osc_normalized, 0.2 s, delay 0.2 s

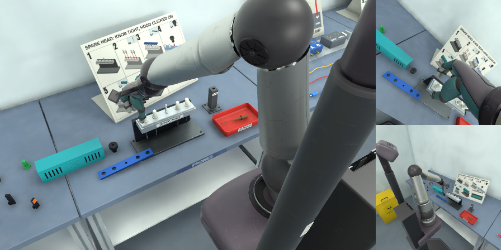R 477 189 1050, 1 0 -100, 99 13 1, 43, tips 15 18 125, 24 75 125, 6 76 125, -10 40 66, -21 39 59. Base. Camera -160 380 1657, 61 -35 -71, -49 -87 1

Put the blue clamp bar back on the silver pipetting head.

[-0.030, 0.099, -0.164, -0.018, 0.008, -0.044, 0.11, 0.000, 0.000, 0.000, 0.000, 0.000, 0.000, 0.000, 0.000, 0.000, 0.000, 0.000, 0.000, 0.000, 0.000, 0.000, 0.000, 0.000, 0.000]
